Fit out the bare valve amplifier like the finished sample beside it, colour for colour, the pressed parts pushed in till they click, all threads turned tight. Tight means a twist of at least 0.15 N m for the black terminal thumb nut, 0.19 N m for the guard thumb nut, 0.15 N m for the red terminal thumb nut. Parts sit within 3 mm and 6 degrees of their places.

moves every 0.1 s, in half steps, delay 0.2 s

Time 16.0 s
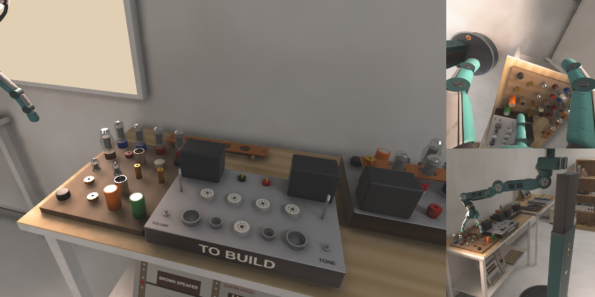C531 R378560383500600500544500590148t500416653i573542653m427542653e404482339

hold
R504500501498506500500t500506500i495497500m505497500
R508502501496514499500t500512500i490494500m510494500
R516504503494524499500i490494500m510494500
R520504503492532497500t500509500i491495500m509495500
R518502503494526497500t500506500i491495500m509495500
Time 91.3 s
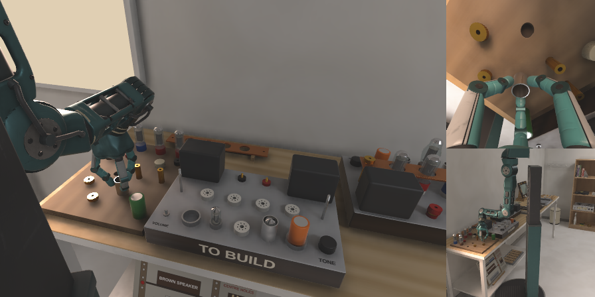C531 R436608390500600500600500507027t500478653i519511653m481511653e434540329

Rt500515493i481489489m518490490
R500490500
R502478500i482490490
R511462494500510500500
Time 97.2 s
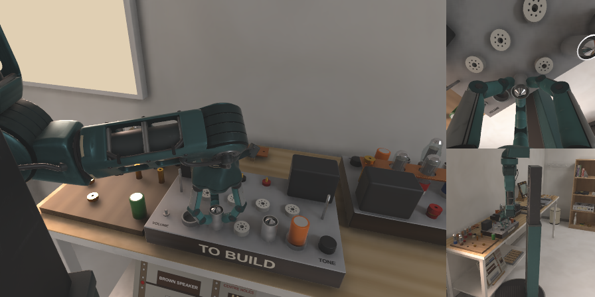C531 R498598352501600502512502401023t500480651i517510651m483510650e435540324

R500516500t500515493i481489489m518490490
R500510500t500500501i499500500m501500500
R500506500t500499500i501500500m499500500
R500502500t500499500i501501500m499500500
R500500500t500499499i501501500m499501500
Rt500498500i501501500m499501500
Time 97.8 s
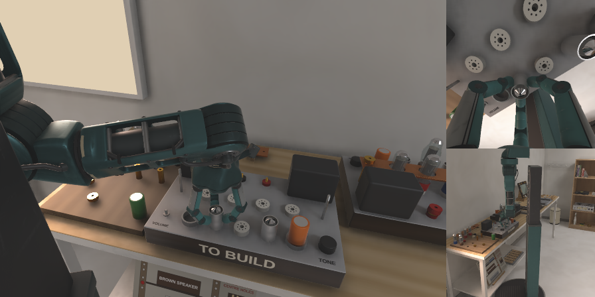C531 R498598352501600502512502401027t500477652i519511652m481511651e435540324

Rt500497500i502501500m498501500
hold
R500498500t500499500i502501500m498501500
R500490500t500499500i503502500m498501500
R500478500t500498501i503502501m497502501
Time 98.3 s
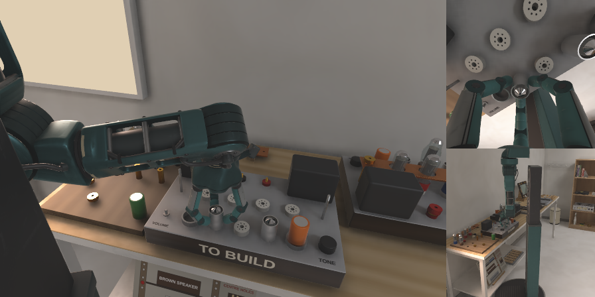C531 R498598352500600502512502401032t500474652i521512652m479512651e435540324

R498458500
R496444501500498500500t500496501i504502501m496502501
R476448508500488500500t500496500m496502501
R457462517500476500500
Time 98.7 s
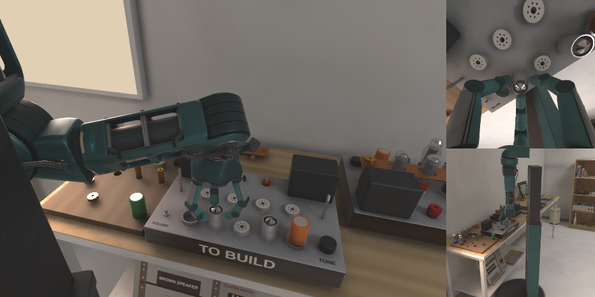C531 R498593352501600502512502401037t500473652i524514652m477513652e435540324

R440480523498468500500
R431494526498464500500
R429502525500462502500
R429504525500462502500
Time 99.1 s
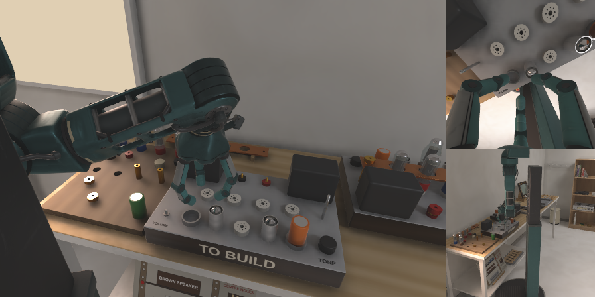C531 R490584355501600501527501404045t500469652i527515653m473515653e431540323

R429506525500462500500
R431506526500462500500
R433508526500462502500
R433510524500462502500
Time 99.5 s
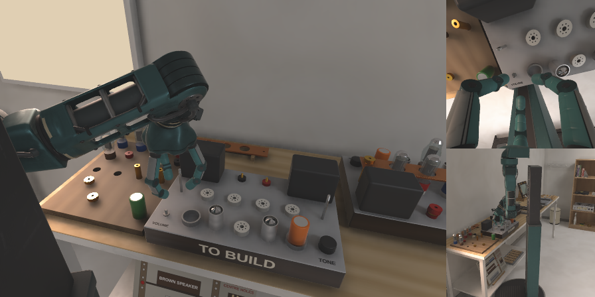C531 R475585361501600501553500415045t500469652i527515653m473515653e424540320

R437514525500462500500
R440518521502466500500
R453524517502472502500
R466526513500480502500
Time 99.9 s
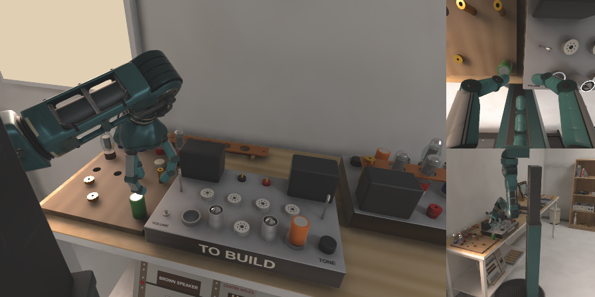C531 R460587366501600500575499434045t500469652i527515653m473515653e421539315

R483524507500488502500
R493518503
hold
hold
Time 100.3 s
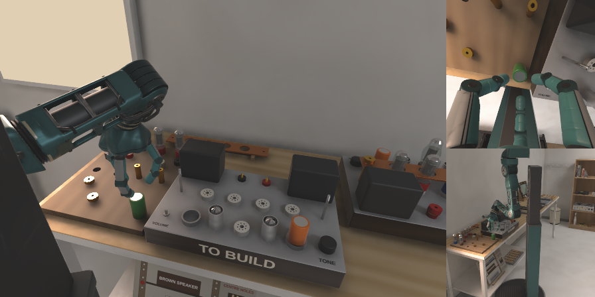C531 R453592369500600500585500447045t500469652i527515653m473515653e422539312

hold
R498508500
R498516500
R498530500
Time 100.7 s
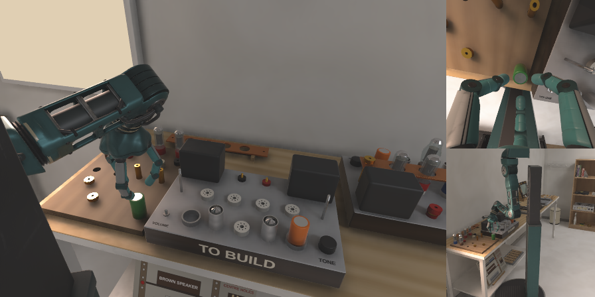C531 R452593369500600500585500447045t500469652i527515653m473515653e422539312

R500538500
R500540500
R500534500t500503500i497498500m503498500
R500524500t500505500i495497500m505497500
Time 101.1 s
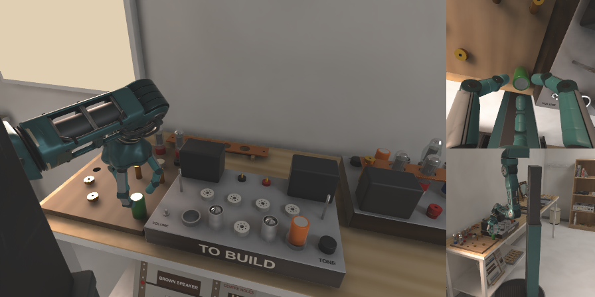C531 R452600369500600500585500447045t500469652i527515653m473515653e422539312

R500514500
R500506500t500505500i495497500m505497500
Rt500505500i495497500m505497500
Rt500505500i495497500m505497500
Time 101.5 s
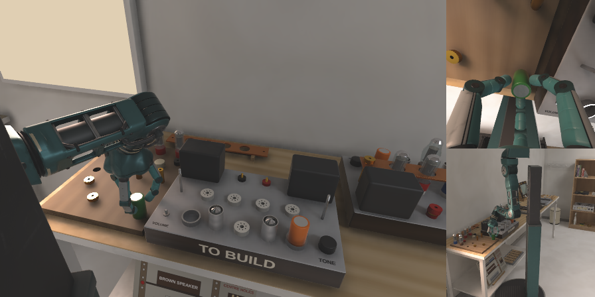C531 R452605369500600500585500447036t500473652i522513653m478513653e422539312

Rt500502500i499500499m501500499
Rt500506498i491495496m509495496
Rt500512494i483490491m517490491
Rt500517491i477487487m523487487
hold
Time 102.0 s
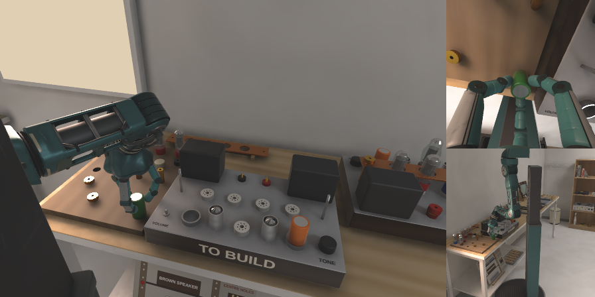C531 R452605369500600500585500447030t500476653i520512653m480512653e422539312

R500498500
R500490500t500516493
R500480500500502500500
R505464497500510500500
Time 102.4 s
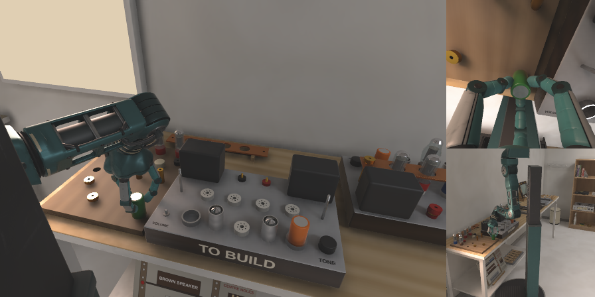C531 R452605369500600500585500447027t500478652i519511652m481511652e422539312

R509452495500520500500
R513450492500528500500
R518456491500532500500
R520464491500536500500
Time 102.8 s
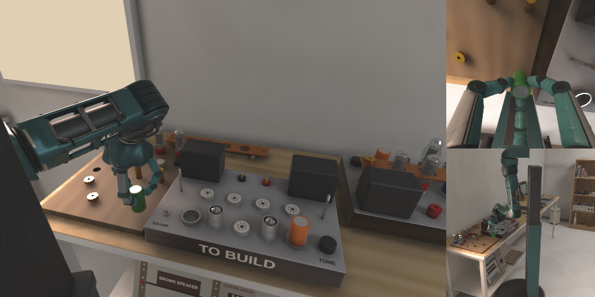C531 R453598369500600500581500441027t500478652i519511652m481511652e421538312

R522470489500538500500
R526476488498538500500
R528482490498536500500
R530484489500536500500
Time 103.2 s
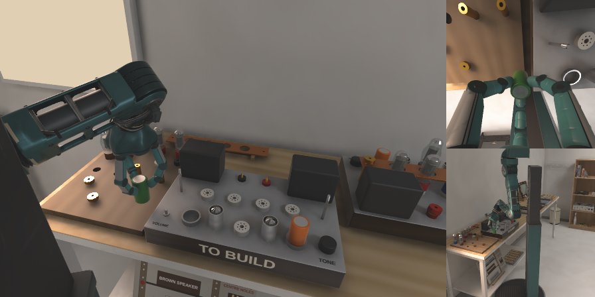C531 R457590367500600501563501422027t500478652i519511652m481511652e417538311

R532486487500536498500
R532488487500536498500
R530492487500536500500
R532492487500536500500
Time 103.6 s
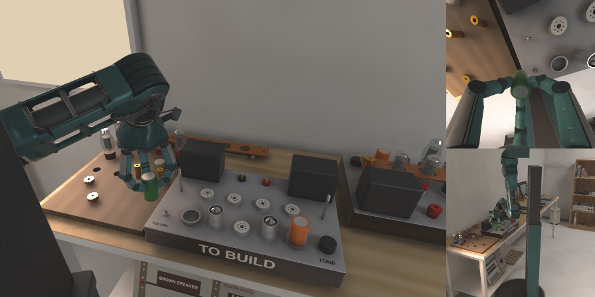C531 R464586364500600500539500408027t500478652i519511652m481511652e415538313

R534492487498536500500
R534494487498536500500
R532496487500538498500
R532498487500538498500
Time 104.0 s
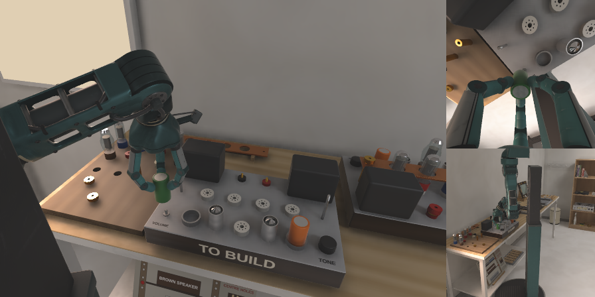C531 R471584361500600500513500401027t500478652i519511652m481511652e415538315

R532498487500536500500
R534502487500536500500
R532508487500534500500
R528516488498530500500
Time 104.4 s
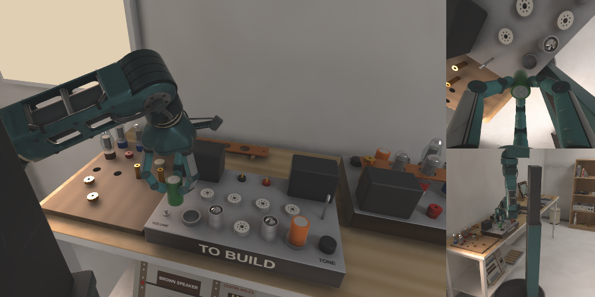C531 R478584358500600500485500401027t500478652i519511652m481511652e415538316

R522522491498524498500
R511522496500514498500
R503516496
R500508498
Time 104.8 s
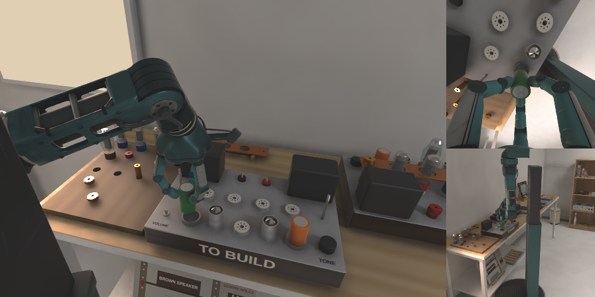C531 R484587356500600500463500407027t500478652i519511652m481511652e416538317

hold
hold
hold
hold
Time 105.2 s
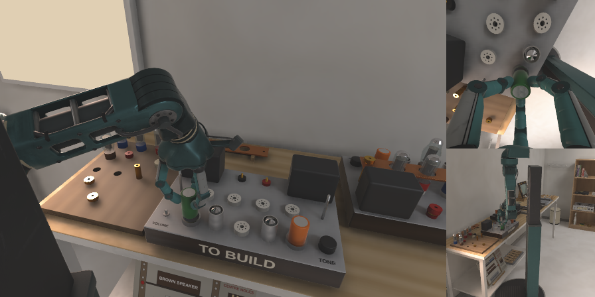C531 R484589355500600500461500408027t500478652i519511652m481511652e415538317

R500504502t500519491i475486485m525485484
R502510502t500520490i474485484m526485483
R502512502
R502512500
R500512500
